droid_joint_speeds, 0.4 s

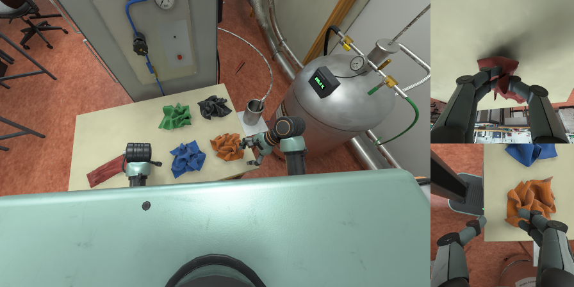R joints -12 7 126 35 -112 0, 322 -157 892, -5 43 -90, 96 25 7, 55, tips 0 -36 145, 12 35 147, -12 36 147. L joints -21 0 123 -23 -94 -20, 328 328 834, 13 39 -91, -96 29 -1, 0, tips 0 6 143, 12 -8 145, -12 -8 145. Torso joints 772. Base. Head -4 66. Camera 111 -5 1510, 41 -3 -91, -7 -100 0

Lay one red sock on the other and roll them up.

[0.00, 0.00, 0.00, 0.00, 0.00, 0.00, 0.56, 0.000, 0.000, 0.000, 0.000, 0.000, 0.000, 0.000, 0.000, 0.000, 0.13, 0.86, -0.05, 1.46, -0.25, 0.59, 1.00, 0.000, 0.000, 0.000, 0.000, 0.000, 0.000, 0.000, 0.000, 0.000, 0.000, 0.000, 0.000, 0.000, 0.00, 0.00]
